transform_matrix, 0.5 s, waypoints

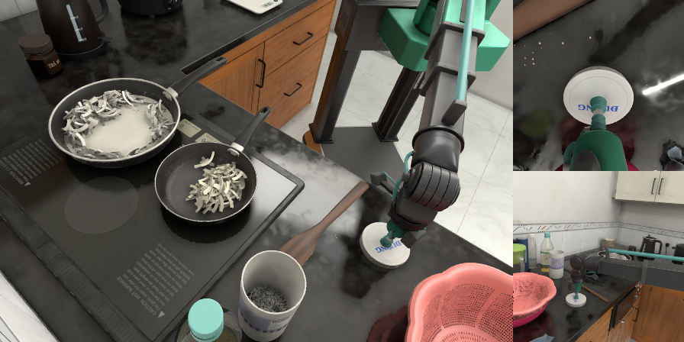R 714 -389 7, 0 0 -100, -50 87 0, 0. Camera 1005 -744 612, -63 14 -77, 12 99 8
matrix: -0.868 -0.496 0.002 0.714 -0.496 0.868 -0.003 -0.389 0.000 -0.004 -1.000 0.007; gripper: 0.000

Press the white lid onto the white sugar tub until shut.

matrix: -0.864 -0.504 -0.003 0.728 -0.504 0.864 0.002 -0.422 0.002 0.003 -1.000 0.134
